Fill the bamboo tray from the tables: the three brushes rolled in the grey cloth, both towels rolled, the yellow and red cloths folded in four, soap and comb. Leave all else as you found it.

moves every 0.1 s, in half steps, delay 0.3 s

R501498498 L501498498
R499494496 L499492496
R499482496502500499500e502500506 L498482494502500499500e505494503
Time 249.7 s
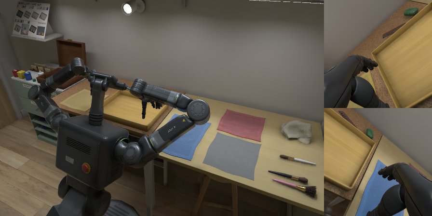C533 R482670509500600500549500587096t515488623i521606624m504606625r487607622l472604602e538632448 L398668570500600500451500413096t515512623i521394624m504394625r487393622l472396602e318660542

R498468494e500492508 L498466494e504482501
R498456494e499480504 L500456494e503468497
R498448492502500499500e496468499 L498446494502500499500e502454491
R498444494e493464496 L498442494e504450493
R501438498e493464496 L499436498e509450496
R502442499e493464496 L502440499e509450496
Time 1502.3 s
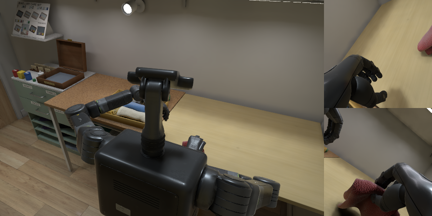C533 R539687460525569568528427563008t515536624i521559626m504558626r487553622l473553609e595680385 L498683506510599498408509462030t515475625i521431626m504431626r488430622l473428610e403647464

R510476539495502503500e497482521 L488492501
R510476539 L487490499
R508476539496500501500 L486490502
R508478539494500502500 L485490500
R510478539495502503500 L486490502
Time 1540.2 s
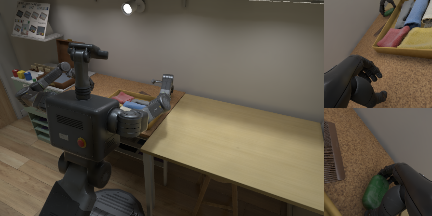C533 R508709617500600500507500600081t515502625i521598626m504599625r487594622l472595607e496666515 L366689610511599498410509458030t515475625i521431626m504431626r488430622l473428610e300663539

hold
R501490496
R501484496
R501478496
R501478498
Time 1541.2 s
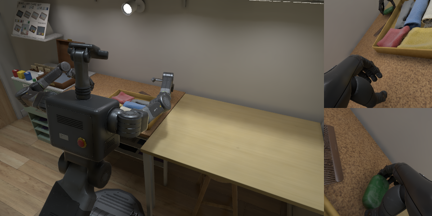C533 R508705617500600500506500600080t515502625i521597625m504598625r487593622l473593608e497664516 L366689610511599498410509458030t515475625i521431626m504431626r488430622l473428610e300663539

hold
R498480494
R498462492500498500500
R496448493
R496450491500496500500
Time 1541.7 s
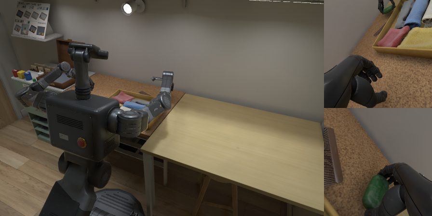C533 R508704617500600500507500600080t515502625i521597625m504598625r487593622l473593608e497664516 L366689610510599498410509458030t515475625i521431626m504431626r488430622l473428610e300663539

R494452491
R493452489500496500500
R483458475500490500500
R472466458500482500500
R465474445500478500500e530532474
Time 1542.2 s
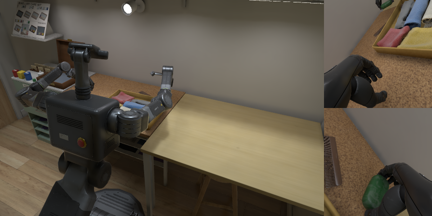C533 R507693615500600500504500600080t515502625i521597625m504598625r487593622l473593608e499662515 L366689610511599498410509458030t515475625i521431626m504431626r488430622l473428610e300663539

R461472444500478500500e528526474
R461472444498478501500
R461476446499478502500
R458484443499474502500
R457492439498470501500
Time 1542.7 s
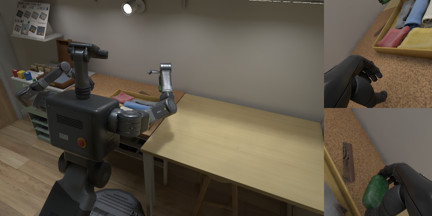C533 R498685604501600500487500599080t515502625i521597625m504598625r487593622l473593608e506668509 L366689610511599498410509458030t515475625i521431626m504431626r488430622l473428610e300662539

R456498435498470501500
R456498435500470500500
R456498435501470502500
R456498435499468502500
R456498435498468501500t502516500i498489501m501494500
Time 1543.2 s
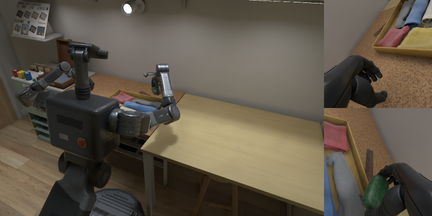C533 R488683591501600500467500594080t515502625i521597625m504598625r487593622l473593608e509673505 L366689610511599498410509458030t515475625i521431626m504431626r488430622l473428610e300662539

R456498435500468500500
R457498437500470500500
R457498437498470501500
R456498435498470501500
R459498436499470502500t499516500m501495501
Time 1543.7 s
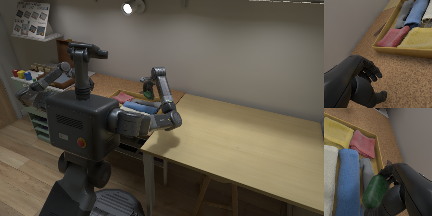C533 R476683574500600501441500581080t516502625i520597625m504597625r487593622l473593608e512681498 L366689610511599498410509458030t515475625i521431626m504431626r488430622l473428610e300663539

R462502440499472502500
R467506444500476500500
R470510448500476500500
R470510448500476500500e511508485
R472510447498476501500e520500482
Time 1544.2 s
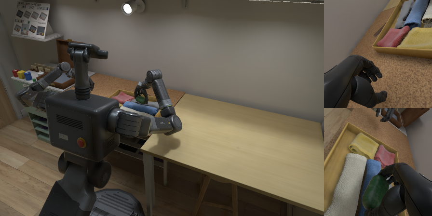C533 R465684560500600500423500564080t515502625i520597625m505598626r487593622l473593608e512686495 L366689610511599498410509458030t515475625i521431626m504431626r488430622l473428610e300663539

R472510447500476500500e516502483
R472510447500476500500e505510486
R472512449500478500500
R480516464498486501500
R491522480i500489502m500495500
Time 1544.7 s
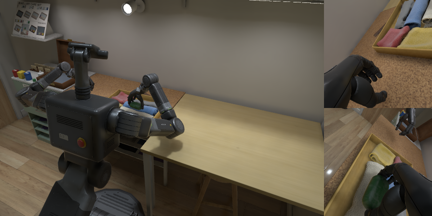C533 R459686549501600500413500549080t515502625i520597625m505598626r487593622l473593608e514687491 L366689610511599498410509458030t515475625i521431626m504431626r488430622l473428610e300663539

R497524490
R500524494
R499514496
hold
hold
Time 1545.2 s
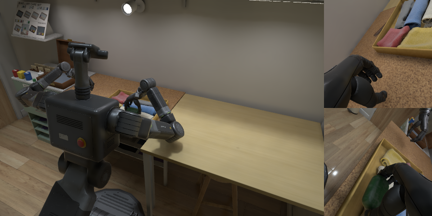C533 R455692542500600499409501541080t515502625i521597626m504598626r487593622l473593608e514691487 L366689610510599498410509458030t515475625i521431626m504431626r488430622l473428610e300663539

hold
hold
hold
hold
R502498499
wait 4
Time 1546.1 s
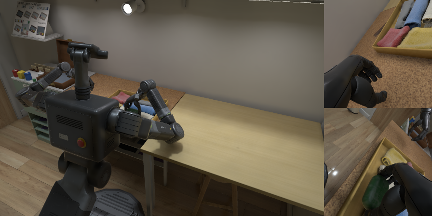C533 R455693543500600499409501541080t515502625i521597626m504598626r487593622l473593608e514692487 L366689610511599498410509458030t515475625i521431626m504431626r488430622l473428610e300663539

Re524478496
Re546454492
Re558438491
Re554434492
Re548432494
Re542432493
Re533438493
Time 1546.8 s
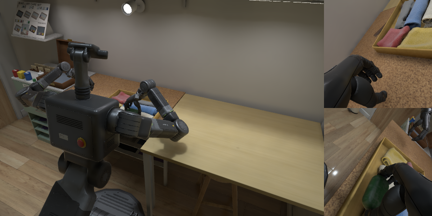C533 R455693543501600499409501541080t515502625i521597626m504598626r487593622l473593608e523681485 L366689610511599498410509458030t515475625i521431626m504431626r488430622l473428610e300663539

hold
hold
hold
R501504496
R500510492
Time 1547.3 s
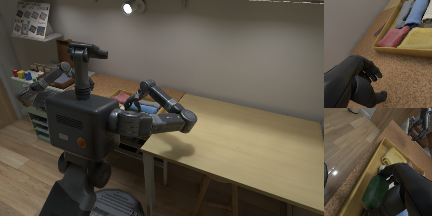C533 R455693543501600499409501541080t515502625i521597626m504598626r487593622l473593608e530670484 L366689610511599498410509458030t515475625i521431626m504431626r488430622l473428610e300662539

R499514490501498502500
R500514492
R498514492500498500500
R498514492502498499500
R498512494i501489501m499495500
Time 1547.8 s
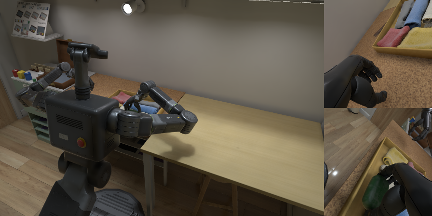C533 R455695542500600500409500541080t515502625i521597626m504598626r487593622l473593608e530671483 L366689610511599498410509458030t515475625i521431626m504431626r488430622l473428610e300663539

R501510496
R501510498
R501510498
R501508498
R501508498
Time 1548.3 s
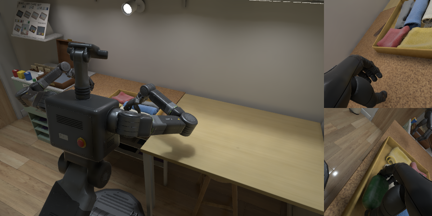C533 R454699541500600500408500540080t515502625i522596626m504597626r487593622l473593608e530673481 L366689610511599498410509458030t515475625i521431626m504431626r488430622l473428610e300663539

R501508498
R499508498
R499508498
R499508498
R501504498
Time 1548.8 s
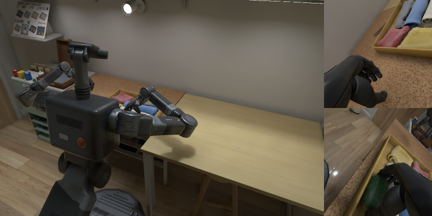C533 R454702541500600500408500540080t515502625i522596626m503597626r487593622l473593608e530675481 L366689610511599498410509458030t515475625i521431626m504431626r488430622l473428610e300663539

Rt501518500i498491501r500499500l500501500
hold
hold
R501500498
R501504498
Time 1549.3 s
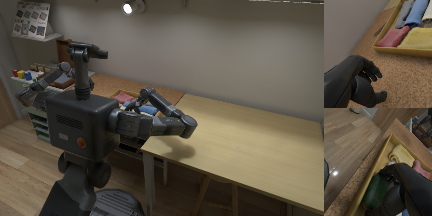C533 R454704541500600500408500540080t515502625i522597626m503597626r487593622l473593608e530676480 L366689610511599498410509458030t515475625i521431626m504431626r488430622l473428610e300663539

R501506498
R499506498
R499504498
R499504498
R501506498e502496501
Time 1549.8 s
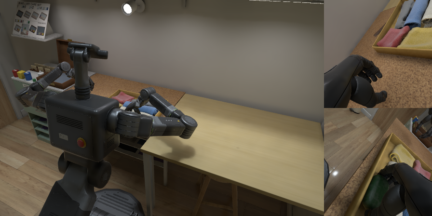C533 R454705541500600500408500540080t515502625i521597625m503598626r487592622l473594608e530676480 L366689610511599498410509458030t515475625i521431626m504431626r488430622l473428610e300663539

R501506498
hold
R502498499500500500500
hold
hold
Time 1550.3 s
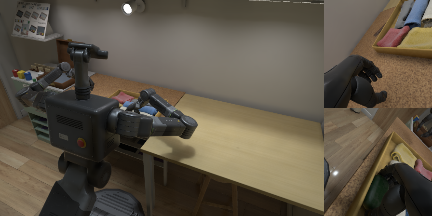C533 R454707541500600500408500540080t515502625i521597625m503598626r487592622l473594608e530676480 L366689610510599498410509458030t515475625i521431626m504431626r488430622l473428610e300663539

hold
Rt501515500i500491501m501496500r500501500
Rt500504501i500497501m501500500r500505500l499504498
Rt500492501i500503501m501504500r500509500l499508497
Rt500488500m501505500r500509500l499508496
Rt500488498i499506499m500505500r500507500
Rt500494499i500504499
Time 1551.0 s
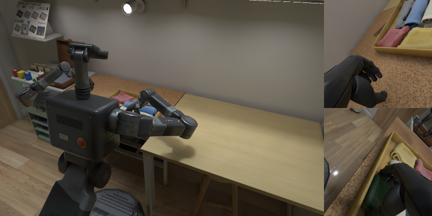C533 R454707541500600500408500540081t515502625i522598626m504598625r487595622l472595607e530676480 L366689610511599498410509458030t515475625i521431626m504431626r488430622l473428610e300663539

Rm500501500
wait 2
Ri500499500
R499494498
R499486498
R501478498
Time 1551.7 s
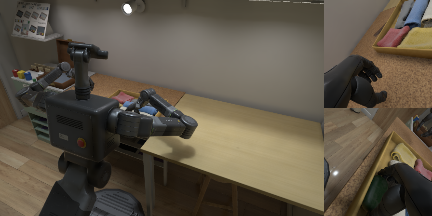C533 R454707541500600500408500540096t515490624i521603625m504604626r487604622l472599605e530676480 L366689610511599498410509458030t515475625i521431626m504431626r488430622l473428610e300663539

R501476498
R501476498
R499476498
R501472498
R503464497
